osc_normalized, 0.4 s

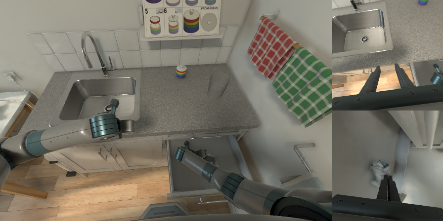R 439 -335 703, 1 -82 -58, -2 -58 82, 4. L 512 157 1051, 50 0 -87, 0 -100 0, 50. Base. Head -5 52. Camera 130 -6 1659, 61 -5 -79, -9 -100 0

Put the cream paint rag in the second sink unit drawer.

[0.035, 0.109, -0.129, 0.041, -0.038, -0.002, 1.00, 0.000, 0.002, 0.000, 0.000, 0.000, 0.000, 0.22, 0.000, 0.000, 0.000, 0.000, 0.000]
